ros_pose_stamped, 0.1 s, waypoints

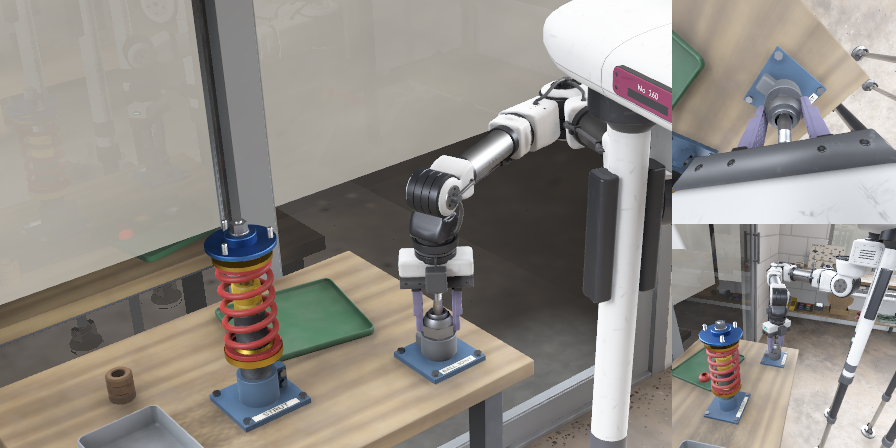R 437 261 69, 1 -1 -100, -42 -91 0, 45. Base. Camera -935 875 991, 85 -28 -44, -35 -93 -7
pose: {position: {x: 0.4370, y: 0.2614, z: 0.0687}, orientation: {x: 0.977, y: -0.214, z: 0.005, w: 0.002}}
gripper: {position: 0.0453}
base: {forward: 0.0000, left: 0.0000, turn_left: 0.000}

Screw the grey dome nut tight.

pose: {position: {x: 0.4362, y: 0.2613, z: 0.0694}, orientation: {x: 0.894, y: -0.448, z: 0.001, w: -0.002}}
gripper: {position: 0.0343}
base: {forward: 0.0003, left: -0.0001, turn_left: 0.000}
